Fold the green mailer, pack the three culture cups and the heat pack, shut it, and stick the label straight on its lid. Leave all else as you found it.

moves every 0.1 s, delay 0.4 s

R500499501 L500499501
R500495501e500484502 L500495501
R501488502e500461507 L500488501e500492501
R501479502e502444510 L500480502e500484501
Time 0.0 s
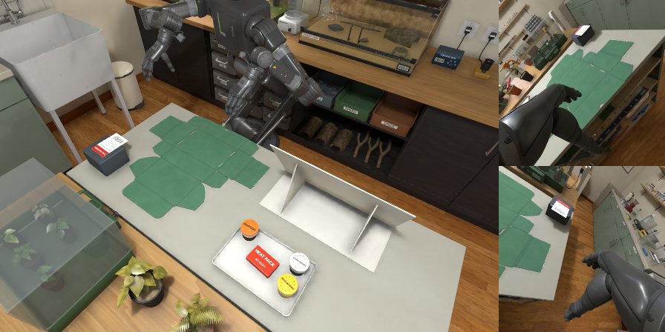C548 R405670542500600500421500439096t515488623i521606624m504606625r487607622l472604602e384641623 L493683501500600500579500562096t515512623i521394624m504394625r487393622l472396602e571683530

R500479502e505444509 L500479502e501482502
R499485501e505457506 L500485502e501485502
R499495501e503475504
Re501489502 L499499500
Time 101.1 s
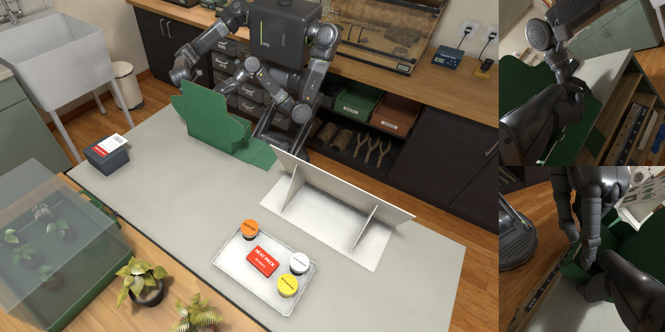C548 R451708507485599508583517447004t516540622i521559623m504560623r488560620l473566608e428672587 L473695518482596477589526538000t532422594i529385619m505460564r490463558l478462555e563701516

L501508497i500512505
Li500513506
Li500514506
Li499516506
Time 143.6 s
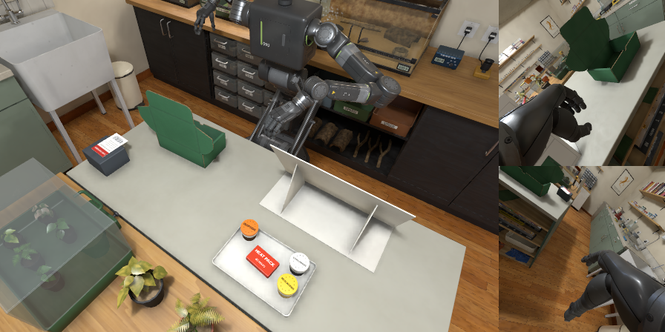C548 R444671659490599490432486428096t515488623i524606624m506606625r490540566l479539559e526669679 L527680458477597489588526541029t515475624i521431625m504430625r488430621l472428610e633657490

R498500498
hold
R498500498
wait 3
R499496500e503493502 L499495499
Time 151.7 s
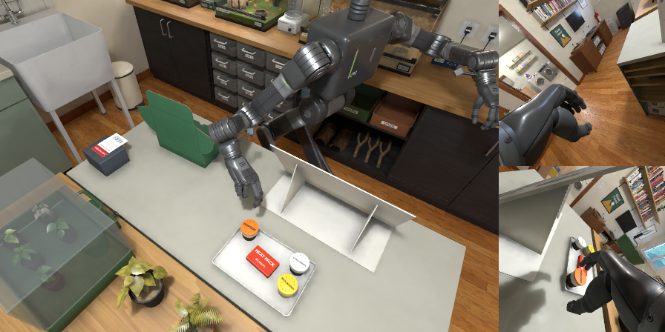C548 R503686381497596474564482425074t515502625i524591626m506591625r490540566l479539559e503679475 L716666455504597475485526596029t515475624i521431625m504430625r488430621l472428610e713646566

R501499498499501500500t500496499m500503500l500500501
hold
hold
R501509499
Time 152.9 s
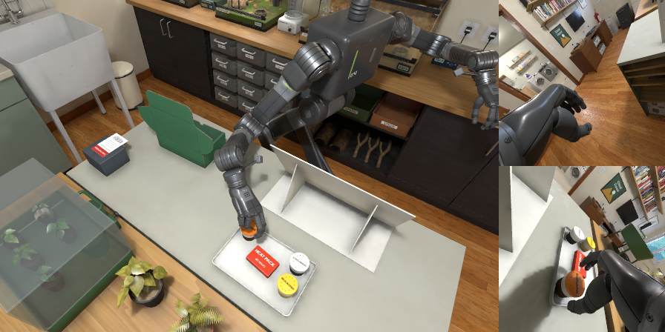C548 R504698366494597475560484422074t515502624i524591625m506591625r490540566l479539560e505681465 L716666455504597475485526596029t515475624i521431625m504430625r488430621l472428610e713646566

R501500499t500503500i500495500m500497500
Rt500505500m500495500
Rt500505500m500495500
Ri500497500m500499500
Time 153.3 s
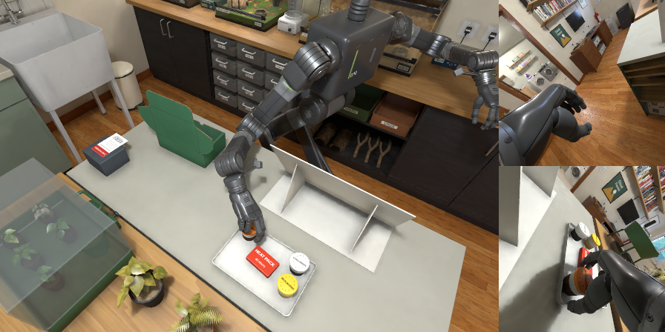C548 R504702366494597475560484422074t515502624i524591625m506591625r490540566l479539560e506682466 L716666455504597475485526596029t515475624i521431625m504430625r488430621l472428610e713646566

Rt500508500i500495501m500497500r500500498l500500498
Rt500504500m500495500r500501500l501500500
Rt500504500i500497500r500500501l500500501
Rt500502500i500498500m500499500r500500501l500500501
Rt500507500i500496500m500498500r500500498l500500498
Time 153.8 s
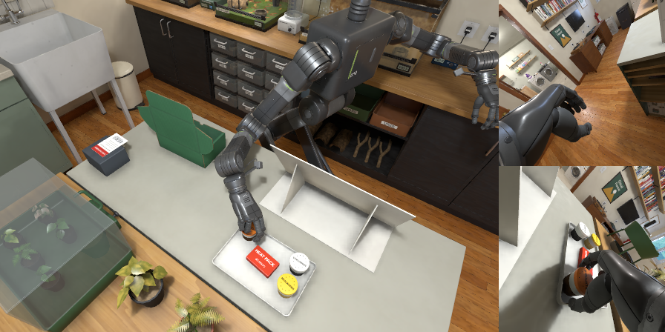C548 R504703366494597475560484422062t515509624i524584625m506587625r490540566l479539559e507682466 L716666455504597475485526596029t515475624i521431625m504430625r488430621l472428610e713646566

Rt500503500m500496500r500500499l501500500
Rt500503500i500498500m500497500
Rt500506499i500496499m500496499r500500499l500500499
Rt501509499i500496499m500496499r500500497l500500497
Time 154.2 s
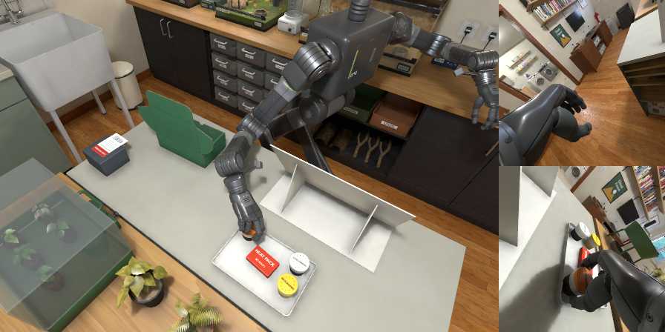C548 R504703366494597475560484422053t515514624i524580626m506583625r490540566l479539559e507682466 L716666455504597475485526596029t515475624i521431625m504430625r488430621l472428610e713646566

hold
Rt501510499i499494500m500495500r500500497l501501497
Rr500500497
Rl501501498
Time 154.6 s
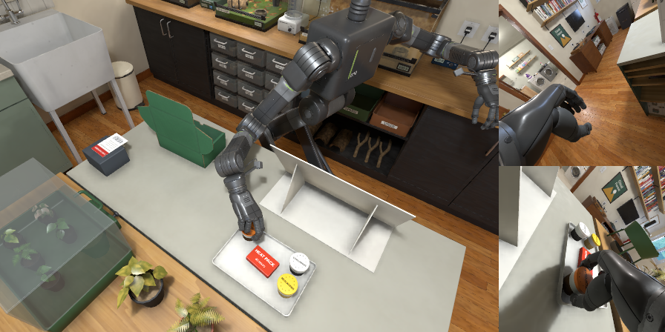C548 R504703366494597475560484422047t515516624i524578625m506579625r490540564l479539558e507682466 L716666455504597475485526596029t515475624i521431625m504430625r488430621l472428610e713646566

Rm500495499r500500497l500500498
hold
Rr500501497l500500498
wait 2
Rr500501499l500501499
hold
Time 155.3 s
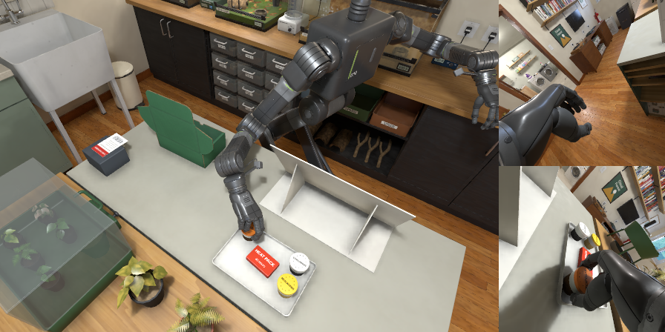C548 R504703366494597475560484422047t515516624i523578626m506578625r490540558l479540553e507682466 L716666455504597475485526596029t515475624i521431625m504430625r488430621l472428610e713646566

R501499500
Rr499501499l500501499
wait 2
R500477500
R500457500
R500451502
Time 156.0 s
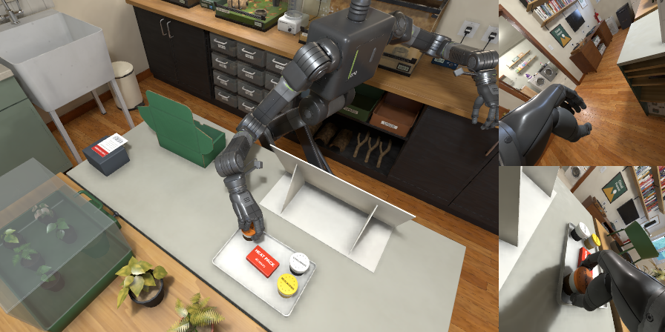C548 R504702366493597475560484422047t515516624i523578626m506578625r490542556l478542551e507682466 L716666455504597475485526596029t515475624i521431625m504430625r488430621l472428610e713646566

R500465509500499500500
R498479525500497499500e498500514
R496488541499496498500
R495494554498495497500
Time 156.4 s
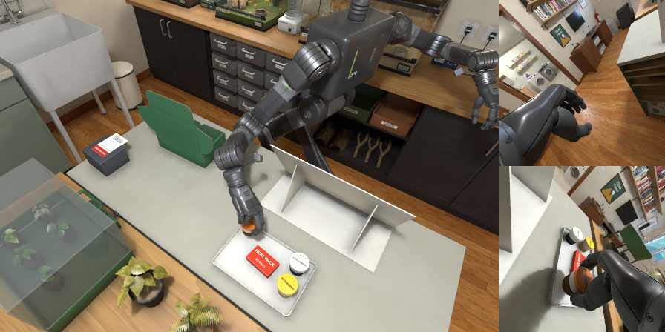C548 R504690367493597475560484422047t515516624i523578626m506578625r490542556l478542551e503679464 L716666455504597475485526596029t515475624i521431625m504430625r488430621l472428610e713646566

R495495557497496497500
R495493559498497498500
R497491558498498498500
R500485556498500498500
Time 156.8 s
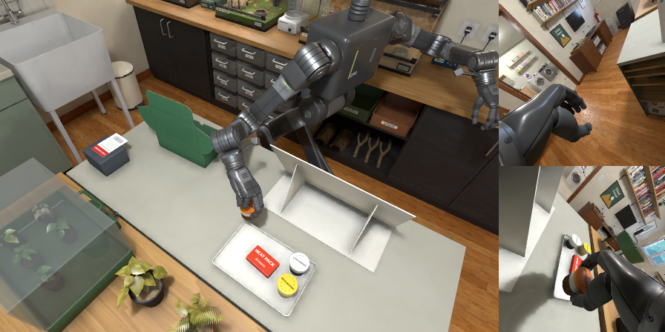C548 R503684380497596473563481425047t515516624i523578626m506578625r490542556l478542551e503680474 L716666455504597475485526596029t515475624i521431625m504430625r488430621l472428610e713646566

R503481555498502497500
R504476553498504497500
R502475552499506497500e521495538
R497478548499507498500
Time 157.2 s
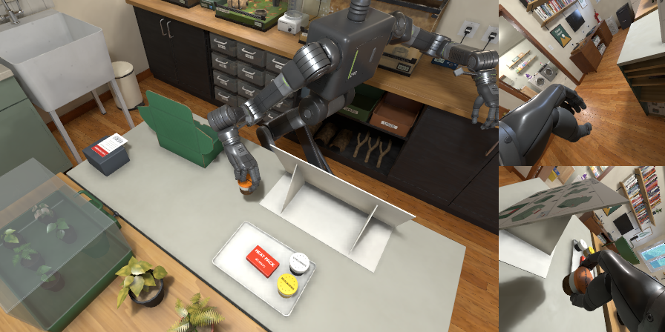C548 R502681403500595469564476427047t515516624i523578626m506578625r490542556l478542551e509680492 L716666456504597475485526596029t515475624i521431625m504430625r488430621l472428610e713646566

R491483543499508498500e520498523
R482490536500509499500e518506507
R475496530500509499500e514512492
R469500528501510499500e509513485
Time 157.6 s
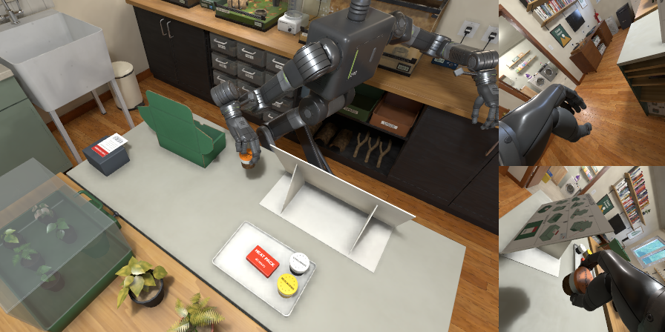C548 R502672423501594467558472423047t515516624i523578626m506578625r490542556l478542551e517678507 L716666456504597475485526595029t515475624i521431625m504430625r488430621l472428610e713646566

R466501528501511499500e504509489
R464501528502512500500e499503495
R461502529502513500500t499510499r500501500e497497504
R458503530502514500500e495496503
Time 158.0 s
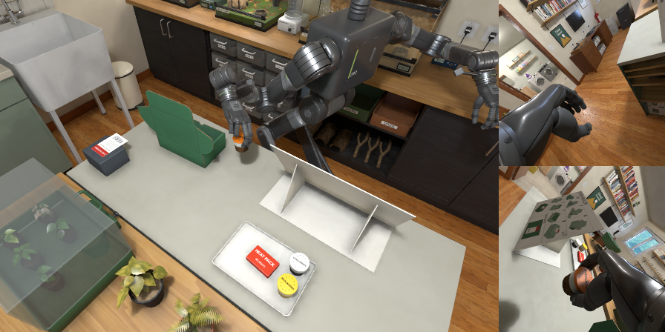C548 R495669435498594466549471418047t515516624i523578626m506578625r490542556l478542551e522680509 L716666456504597475485526595029t515475624i521431625m504430625r488430621l472428610e713646566

R456504531503515500500e494494504
R455504530503516501500e493492506
R454505530504517501500e492489512
R452507531504517501500e492486517
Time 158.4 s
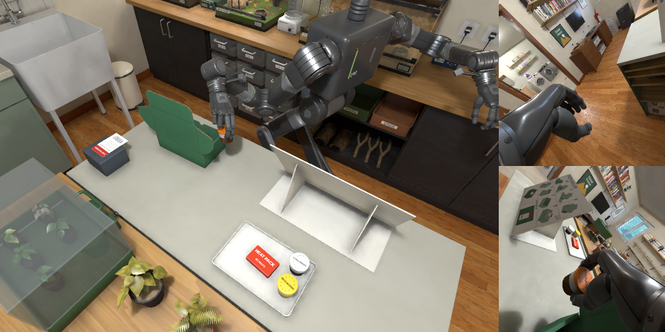C548 R478670449493595468533472410047t514516624i523577626m506578625r490543556l478542551e522682507 L716666456504597475485526596029t515475624i521431625m504430625r488430621l472428610e713646566

R452508530504517502500t502511498i500495499
R452509529504517502500
R452510529504517502500
R452511528505517502500
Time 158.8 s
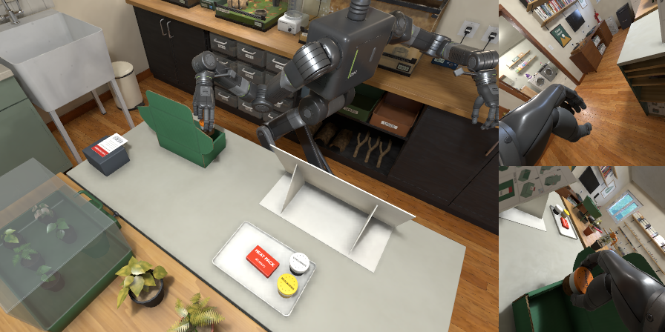C548 R460672461486596475512477404047t514516624i523577626m506578625r490543556l478542551e519678510 L716666456504597475485526596029t515475624i521431625m504430625r488430621l472428610e713646566

R455511525505516502500e487490500
R470508516503511502500
R487503506
hold
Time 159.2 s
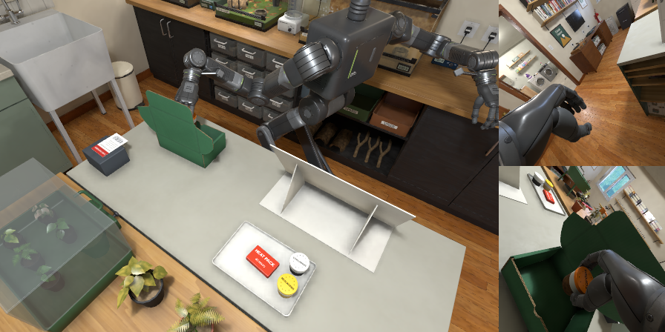C548 R441676474480597484491481402046t515516624i524577625m506578625r490543556l478542551e515672514 L716666456504597475485526596029t515475624i521431625m504430625r488430621l472428610e713646566

R501499498501500500500
hold
R500510499
R500529499
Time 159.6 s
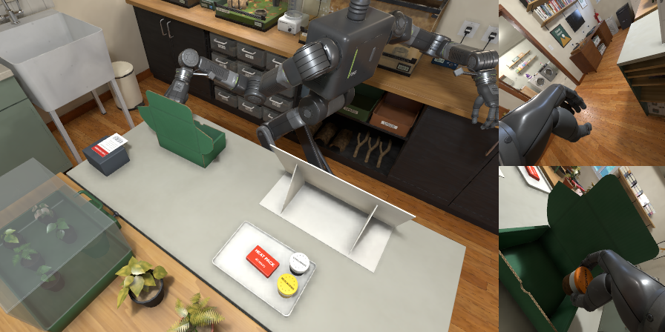C548 R433678478477597488482484403046t515516624i524577625m506578625r490543556l478542551e513671513 L716666456504597475485526596029t515475624i521431625m504430625r488430621l472428610e713646566

R500543499
R501545499
R501536499e510513492
R501527499
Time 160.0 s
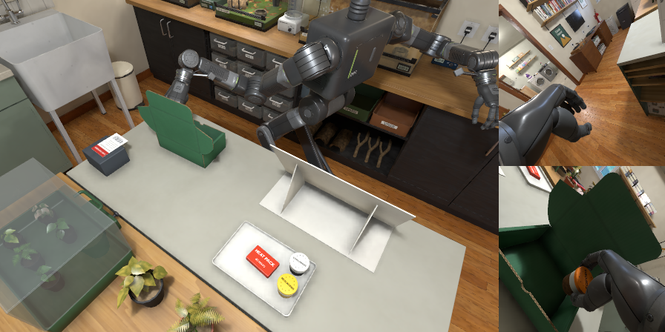C548 R433683478477597489482484403046t515516624i524577625m506578625r490543556l478542551e514672513 L716666456504597475485526596029t515475624i521431625m504430625r488430621l472428610e713646566

R500519499
R500513499
R500509499
R501506499
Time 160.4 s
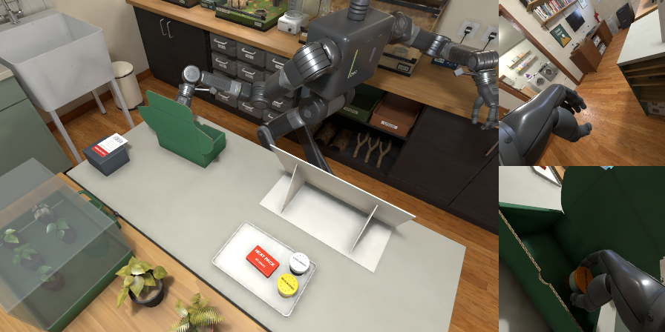C548 R434698478478597489482484403046t515516624i524577625m506578625r490543556l478542551e518678510 L716666456504597475485526596029t515475624i521431625m504430625r488430621l472428610e713646566

hold
hold
R500499499t501505500i499497500m500498500
Rt500499500i500499500m500499500
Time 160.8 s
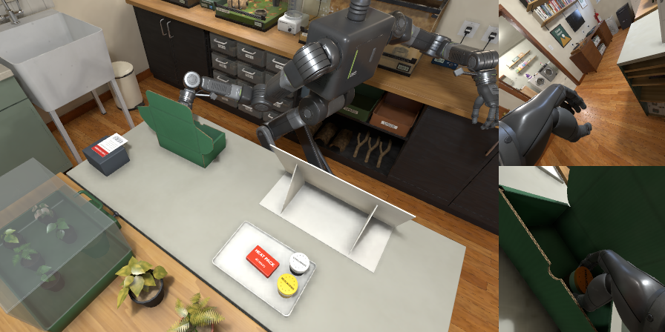C548 R433702478477597489482484403046t515516624i524577625m506578625r490543556l478542551e519678509 L716666456504597475485526596029t515475624i521431625m504430625r488430621l472428610e713646566

Ri500501500m500501500
Rt500499500i500502500m500502500
Rt500498500i500503500m500503500
Rt500497500i500503500m500503500
Rt500497500
Rr500499502l500499501
Rt500495500i500505500m500504500r500498506l501498505
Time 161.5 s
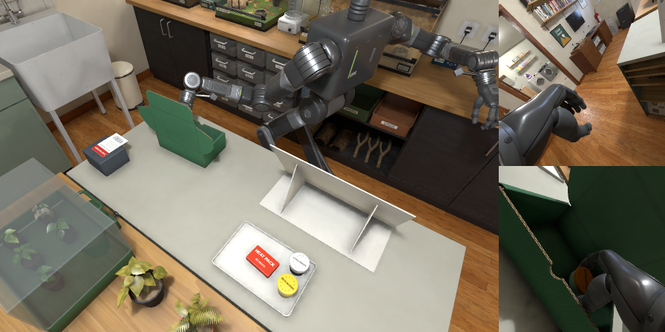C548 R433703478477597489482484403053t515513624i524581625m506581625r490543556l478542551e519679509 L716666456504597475485526596029t515475624i521431625m504430625r488430621l472428610e713646566

Rm500505500r500499504l500498504
Rr500497504l501498506
Rr500498504
Rl501500504
Rl500500502
Rr500501501
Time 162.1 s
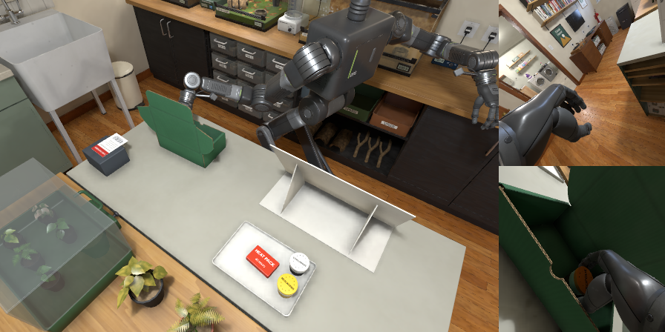C548 R433703478477597489482484403061t515509624i524585625m506585625r490541560l478540554e519679509 L716666456504597475485526596029t515475624i521431625m504430625r488430621l472428610e713646566

Rr500501501
Rr500501501
hold
Rr500500501
R500496499
R500477499
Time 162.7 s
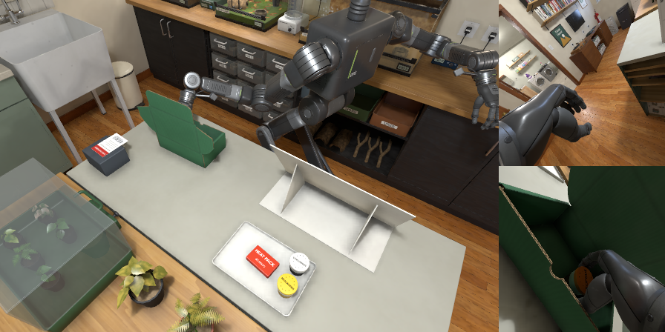C548 R433703478477597489482484403064t515507624i524586625m506587625r490540565l478539559e519679509 L716666456504597475485526596029t515475624i521431625m504430625r488430621l472428610e713646566

R500456499
R500444499e485484509
R501445499t500499500i500501500e483483507
R503452497499498500500
R507458495499494500500t500498500i500502500m500501500
